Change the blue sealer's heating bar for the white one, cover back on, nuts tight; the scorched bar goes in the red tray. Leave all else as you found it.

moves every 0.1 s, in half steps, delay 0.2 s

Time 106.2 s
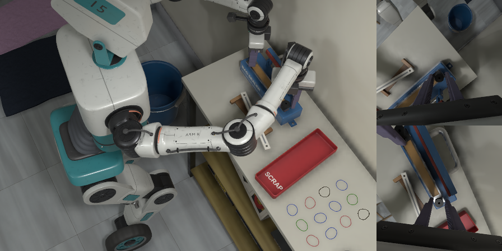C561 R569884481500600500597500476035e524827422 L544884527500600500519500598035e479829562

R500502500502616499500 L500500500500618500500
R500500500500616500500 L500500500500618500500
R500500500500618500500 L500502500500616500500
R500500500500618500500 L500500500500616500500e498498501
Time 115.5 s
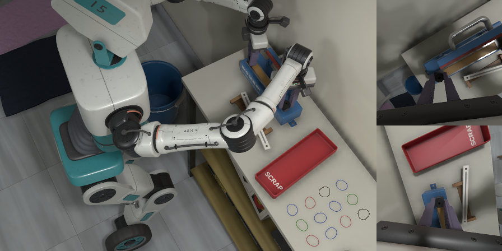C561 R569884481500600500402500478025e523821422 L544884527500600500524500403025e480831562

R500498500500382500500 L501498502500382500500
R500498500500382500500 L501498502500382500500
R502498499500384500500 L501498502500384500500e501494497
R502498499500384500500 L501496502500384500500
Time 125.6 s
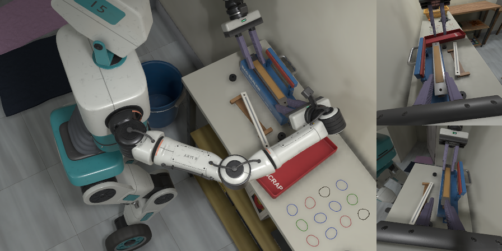C561 R565873475466571562588500548032e521840402 L547881520537564433412500452032e456853601

R504512522 L422478565
R509526544 L420478565
R509538557 L425482561
R500544556 L434482556
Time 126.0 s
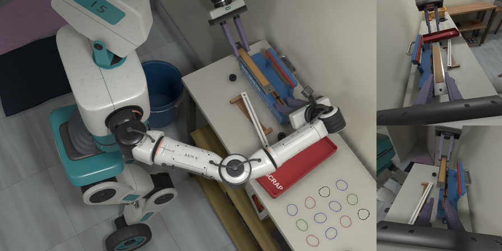C561 R565874477466571562588500548032e522841404 L534877531537564433412500452032e444852610

R491542544 L449486541
R487538533 L472492522
R491530521 L490498506
R495518510 L499500503
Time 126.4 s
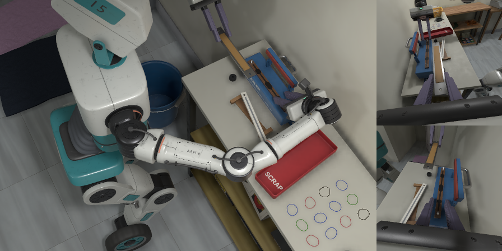C561 R565884489466571562588500548032e524846409 L519873543537564433412500452032e427851617

hold
hold
hold
hold
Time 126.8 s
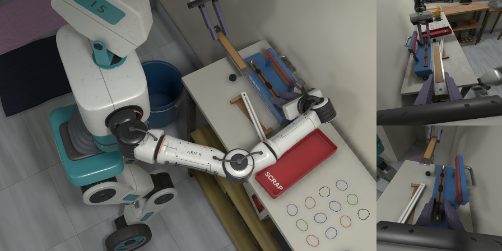C561 R564887491466571562588500548032e524847409 L518873543536564433412500452032e427851617

R500500500500500500468
hold
hold
hold
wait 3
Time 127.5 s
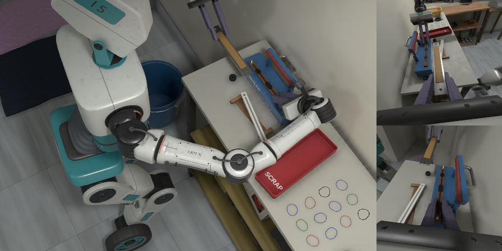C561 R564887491466571562588500548018e524847409 L518873543536564433412500452032e427851617

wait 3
R500498500
R500492500
R500482500
R500472500
R500466500
R500470500
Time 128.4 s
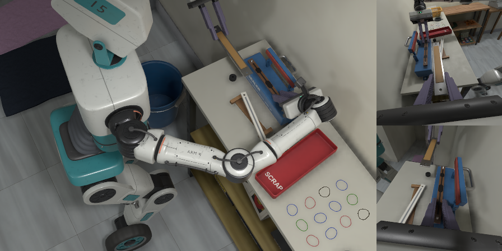C561 R564885491466571562588500548018e524846409 L518873543536564433412500452032e427851617

R499478498
R497488486e495490487
R495496465500504500500e485494461
R492500424502518499500e468502412
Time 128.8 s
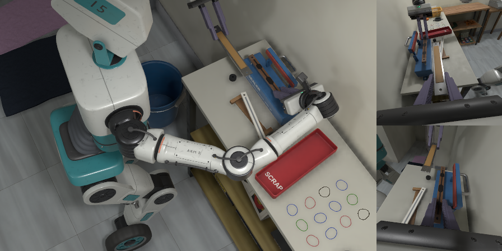C561 R564879490466571562588500548018e524843409 L518873543536564433412500452032e427851617

R488500382501534502500
R487498357503550501500 L499496498
R488500354500562500500
R494498363500568500500
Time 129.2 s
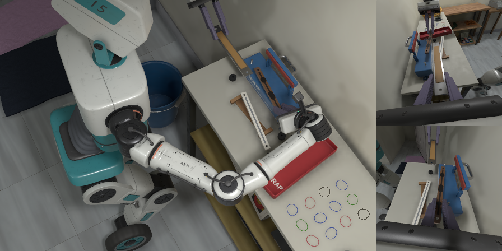C561 R562879471478571567595500531018e516843392 L518873543536564433412500452032e427851617

R498498374501570502500
R501500388501570502500
R507502403500568500500
R513514422498568501500
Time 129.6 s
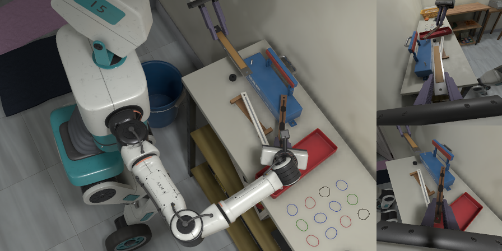C561 R562879442515571569598500478018e489844364 L518873543536564433412500452032e427851617

R515526438501564502500e434498479
R515536462500548500500e459502488
R510542481500532500500
R504536494500516500500
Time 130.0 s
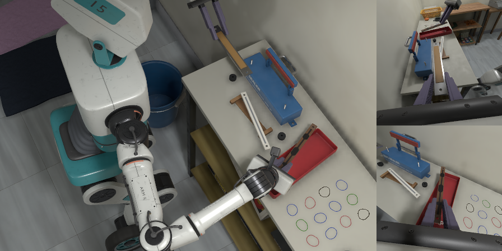C561 R565883426546571554576500435018e469843355 L518873543536564433412500452032e427851617

R501520497
R500508500
hold
hold
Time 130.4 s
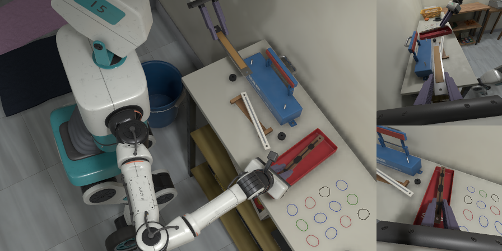C561 R566889425551571548569500427018e466842355 L518873543536564433412500452032e427851617

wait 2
R498504501502502499500
R496512501
R496526501
R499536503
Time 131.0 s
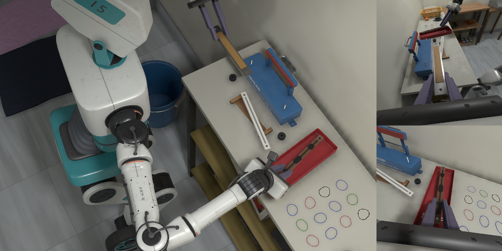C561 R565890425552571548568500427018e465842355 L518873543536564433412500452032e427851617

R501536502
R500530500
R499518498
R500508500
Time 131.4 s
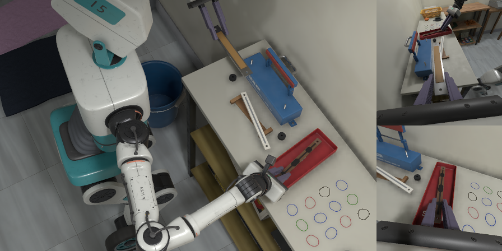C561 R565898425552571548568500427018e466842355 L518873543536564433412500452032e427851617

hold
hold
hold
hold
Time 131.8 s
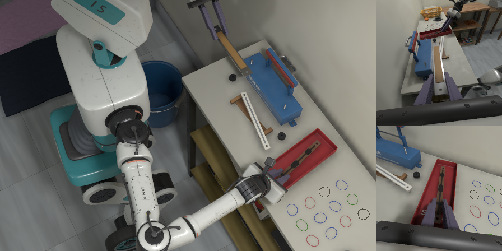C561 R565900425552571548568500427018e466842355 L518873543536564433412500452032e427851617

R500500500500500500514
hold
hold
hold
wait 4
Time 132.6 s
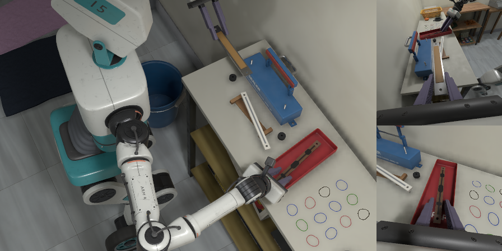C561 R565900425552571548568500427032e466842355 L518873543536564433412500452032e427851617

R500498500
R500490500
R500478500
R498456501
R498440501500498500500
R497452510500490500500
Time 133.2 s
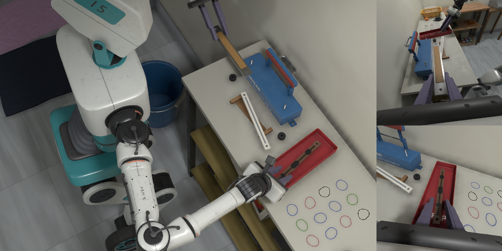C561 R565896425552571548568500427032e466842355 L518873543536564433412500452032e427851617

R493476522500480500500
R487494544500460500500
R480502559500444500500
R475506568502436499500
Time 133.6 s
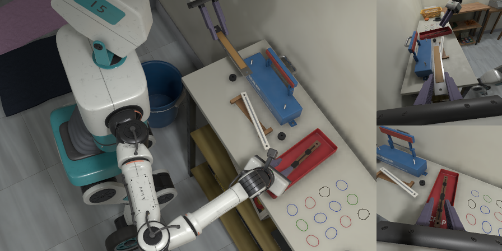C561 R564887429546571554576500435032e467842355 L518873543536564433412500452032e427851617

R472506565502434499500
R470506561500432500500
R469504559500432500500
R471504552500436500500
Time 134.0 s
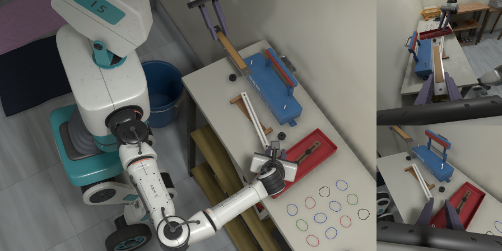C561 R557888444511570571599500485032e484844361 L518873543536564433412500452032e427851617

R474504542502442499500e571502545
R483504528502460499500
R492502514500480500500
R495502504500492500500
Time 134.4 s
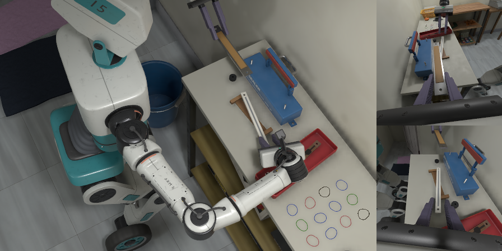C561 R552889453483569570597500524032e496845369 L518873543536564433412500452032e427851617

hold
hold
R501504504497500499500
R502510510496500500500
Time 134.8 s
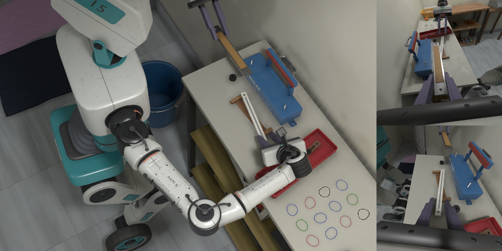C561 R551889454479569569596500530032e500845372 L518873543536564433412500452032e427851617

R497520520
R493530526
R493532526
R495526521
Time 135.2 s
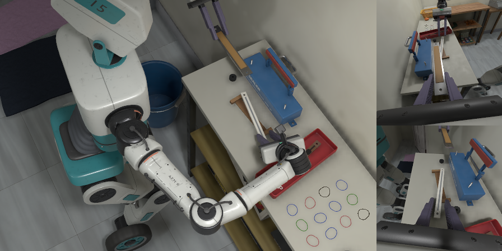C561 R551893458479570568595500530032e501846373 L518873543536564433412500452032e427851617

R496518512
R497508503
hold
R500500500
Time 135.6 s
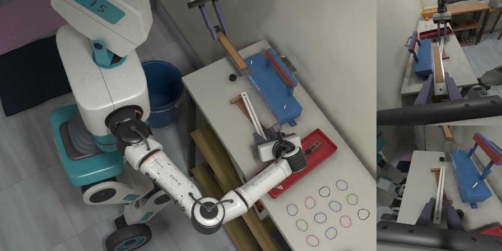C561 R550898461479570568595500530032e502847374 L518873543536564433412500452032e427851617

hold
hold
R500500500500500500468
hold
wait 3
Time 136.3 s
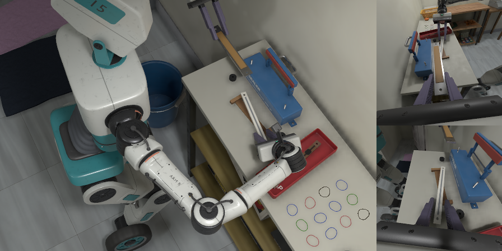C561 R550898461479570568596500530021e502847373 L518873543536564433412500452032e427851617

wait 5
R500496500
R500482500
R500462500
R500436500
